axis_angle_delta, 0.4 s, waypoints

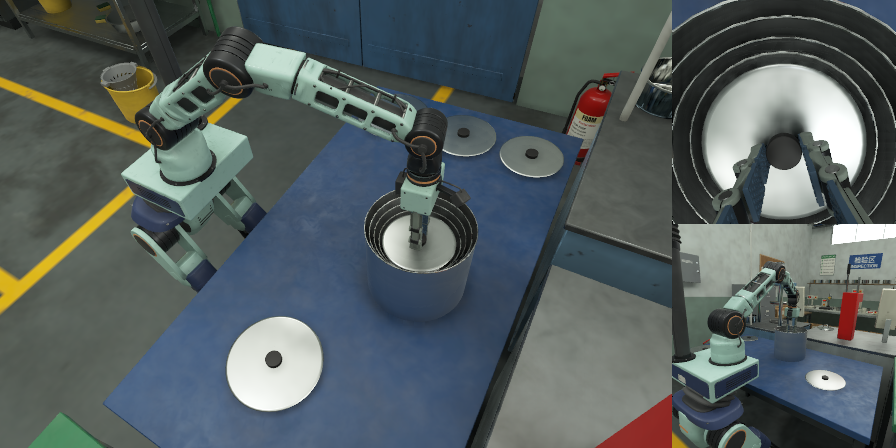R 650 75 181, 1 0 -100, 12 -99 0, 33. Base. Camera 866 -507 971, -39 51 -77, 85 51 -9

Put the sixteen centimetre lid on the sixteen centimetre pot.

position: 0.1 0.1 -0.9; rotation: 0.02 0.33 0.94 0.6; gripper: 3.1
base: 0.0 0.0 0.0
